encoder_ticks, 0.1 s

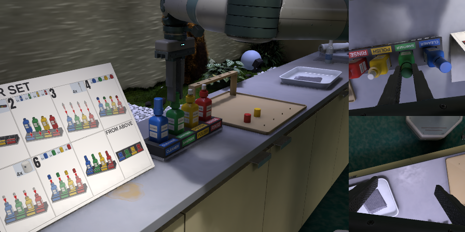R joints 116 52 -91 119 -67 99 -103, 480 -261 310, 0 0 -100, 14 99 0, 128. L joints 116 83 -114 102 -87 91 -148, 483 587 154, 0 0 -100, -24 97 0, 23. Torso joints 616. Base. Camera -354 1265 458, 74 -60 -32, -63 -78 1
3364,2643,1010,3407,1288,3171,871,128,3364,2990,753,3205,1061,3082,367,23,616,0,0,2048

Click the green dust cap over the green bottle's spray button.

3364,2640,1009,3403,1288,3172,870,128,3354,2989,748,3203,1059,3069,365,0,616,0,0,2048
